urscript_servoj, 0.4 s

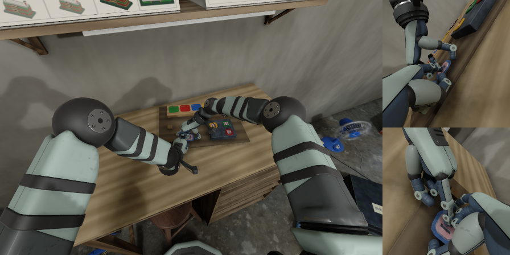R joints 104 11 30 62 -7 -45 -75, 576 -61 10, -11 1 -99, 18 98 -1, 36, tips 13 6 94, 13 73 95, 5 37 62, -8 34 55. L joints 115 -10 34 105 29 44 1, 525 -30 -2, 32 -8 -95, -90 29 -33, 0, tips 27 -65 79, 24 -103 96, 5 -34 54, -8 -32 49. Torso joints 678. Base. Head -8 48. Camera 126 -10 590, 66 -9 -74, -14 -99 0
servoj([1.8171, 0.1977, 0.5256, 1.0742, -0.1285, -0.7901, -1.3128]) # right
rq_move(141) # right
set_thumb([0.013, 0.006, 0.094]) # right
set_index([0.013, 0.073, 0.095]) # right
set_middle([0.005, 0.037, 0.062]) # right
set_ring([-0.008, 0.034, 0.055]) # right
servoj([2.0054, -0.1778, 0.5991, 1.8269, 0.5110, 0.7740, 0.0169]) # left
rq_move(255) # left
set_thumb([0.027, -0.065, 0.079]) # left
set_index([0.024, -0.103, 0.096]) # left
set_middle([0.005, -0.034, 0.054]) # left
set_ring([-0.008, -0.032, 0.049]) # left
set_torso([0.678])
set_base([0.000, 0.000, 0.0000])
set_head([-0.1387, 0.8369])

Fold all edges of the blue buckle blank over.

servoj([1.8054, 0.1939, 0.5272, 1.0553, -0.1283, -0.8012, -1.3123]) # right
rq_move(165) # right
set_thumb([0.013, 0.011, 0.091]) # right
set_index([0.013, 0.068, 0.092]) # right
servoj([1.9908, -0.1834, 0.5932, 1.7893, 0.5032, 0.7032, -0.0058]) # left
set_thumb([0.027, -0.065, 0.080]) # left
set_index([0.024, -0.087, 0.104]) # left
set_middle([0.005, -0.034, 0.055]) # left
set_torso([0.677])
set_base([0.000, 0.000, -0.0003])
